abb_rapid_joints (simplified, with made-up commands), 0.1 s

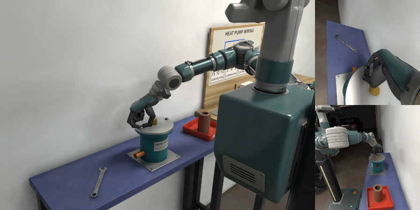R joints 104 41 -109 113 79 -44 30, 511 -4 930, -1 0 -100, 66 75 -1, 2, tips 18 35 106, 18 59 109, 6 45 63, -10 42 57, -22 41 52. Torso joints 637. Camera -198 606 1407, 66 -65 -38, -69 -72 2
MoveAbsJ [104.3,41.1,-109.2,112.6,79.1,-43.5,29.8], v10, fine, tool0;
g_MoveTo 1.6;
Set_thumb [18.1,34.9,105.7];
Set_index [18.4,58.6,108.7];
Set_middle [6.2,44.5,62.7];
Set_ring [-10.0,41.6,56.8];
Set_little [-21.8,41.5,51.7];
Set_torso [636.9];

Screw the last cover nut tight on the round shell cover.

MoveAbsJ [105.0,38.1,-109.4,117.2,63.2,-55.3,64.1], v200, fine, tool0;
g_MoveTo 0.5;
Set_thumb [18.7,41.7,101.5];
Set_index [20.4,47.6,102.7];
Set_middle [6.2,44.6,62.4];
Set_ring [-10.1,42.2,56.3];
Set_little [-21.8,41.4,50.7];
